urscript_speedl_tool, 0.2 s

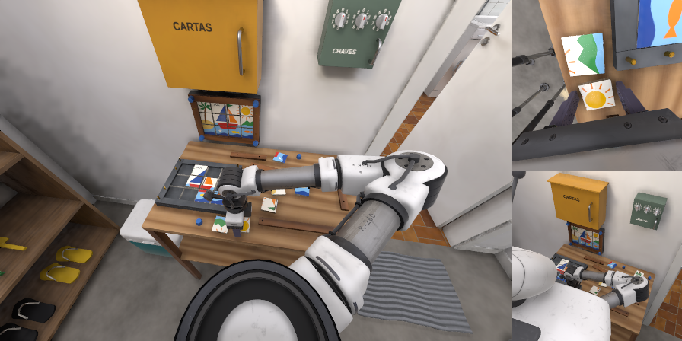R -57 609 291, 0 100 0, 5 0 100, 66. Base. Camera 628, 0 76 65, 100 0 0

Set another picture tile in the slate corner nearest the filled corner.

speedl(in_tool([0.000, 0.001, 0.002, 0.00, 0.00, 0.00]), a=5)
rq_move(195)
set_base([0.000, 0.000, 0.00])
